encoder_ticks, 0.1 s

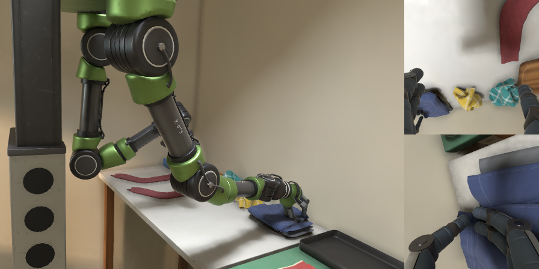R joints -20 24 57 -80 -16 -94, 761 -31 842, 61 7 -79, -79 1 -61, 5, tips 0 -12 146, 12 10 147, -12 11 146. L joints -10 -12 137 -46 -98 -104, 429 253 982, 34 4 -94, 21 97 12, 126, tips 0 75 146, 12 -74 146, -12 -74 147. Torso joints 655. Base. Camera -145 -981 1376, 44 88 -20, 90 -44 6
1825,2319,2693,1142,1862,984,5,0,-12,146,12,10,147,-12,11,146,1934,1907,3602,1523,936,868,126,0,75,146,12,-74,146,-12,-74,147,655,0,0,2048

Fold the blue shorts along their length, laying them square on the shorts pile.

1827,2315,2707,1173,1861,950,8,0,-12,146,12,14,148,-12,14,147,1934,1908,3602,1523,935,868,126,0,75,146,12,-74,146,-12,-74,147,654,0,0,2048
